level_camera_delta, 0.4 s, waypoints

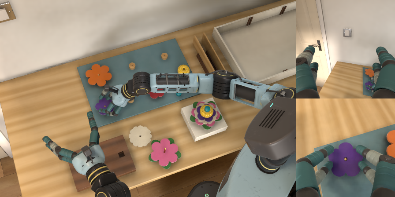R -136 1435 713, -66 75 -3, -5 0 100, 40, tips 19 -29 130, 19 27 130, -19 34 131, -19 -34 131. L -184 1003 417, -56 7 83, 83 1 56, 112, tips 19 66 131, 19 -66 131, -19 -66 131, -19 66 131. Base. Camera 1476, 2 89 46, 100 -3 0

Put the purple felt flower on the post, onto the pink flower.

R500500500500500500507t500498501i500505501m500497500r500503500 L500500501500500500500 B500500500
